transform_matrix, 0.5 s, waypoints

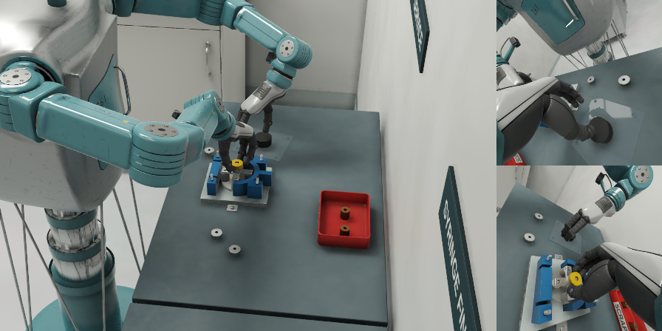R 419 1 73, 0 -1 -100, 60 80 -1, 27, tips 14 26 124, 24 67 125, 6 68 125. L 444 154 53, 0 0 -100, 71 71 0, 52, tips 15 -14 124, 23 -80 126, 6 -80 125. Base. Camera 600 -1296 1062, -9 79 -61, 99 12 0
right matrix: -0.798 0.603 -0.001 0.419 0.603 0.798 -0.011 0.001 -0.005 -0.009 -1.000 0.073; gripper: 0.027; thumb: 0.014 0.026 0.124; index: 0.024 0.067 0.125; middle: 0.006 0.068 0.125
left matrix: -0.707 0.707 -0.002 0.444 0.707 0.707 0.003 0.154 0.003 0.000 -1.000 0.053; gripper: 0.052; thumb: 0.015 -0.014 0.124; index: 0.023 -0.080 0.126; middle: 0.006 -0.080 0.125
base: 0.000 0.000 0.000

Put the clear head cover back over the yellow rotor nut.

right matrix: -1.000 0.031 0.002 0.421 0.031 1.000 -0.001 0.001 -0.002 -0.001 -1.000 0.073; gripper: 0.030; thumb: 0.015 0.024 0.124; index: 0.024 0.069 0.125; middle: 0.006 0.069 0.125
left matrix: -0.707 0.707 -0.002 0.444 0.707 0.707 0.002 0.154 0.003 0.000 -1.000 0.053; gripper: 0.051; thumb: 0.015 -0.013 0.124; index: 0.023 -0.080 0.125
